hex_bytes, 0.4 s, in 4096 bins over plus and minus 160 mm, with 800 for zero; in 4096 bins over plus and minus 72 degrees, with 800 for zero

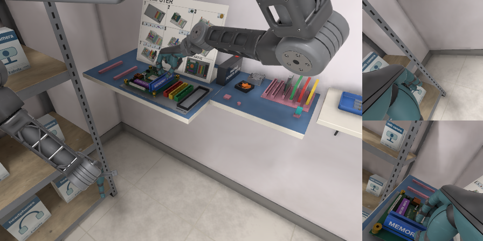R -64 410 782, -26 96 5, -76 -24 61, 15, tips 14 33 124, 24 62 125, 6 63 125, -10 42 61. L -307 732 498, 0 100 -1, 34 -1 -94, 96, tips 15 12 123, 21 -106 124, 4 -106 125, -13 -107 122. Camera 1364, 0 64 77, 100 0 0

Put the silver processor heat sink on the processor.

8008127EA800800800DA98008008008008008007FE7EA8028007EF83B800800800800800800000800800800800800800800800800800800800
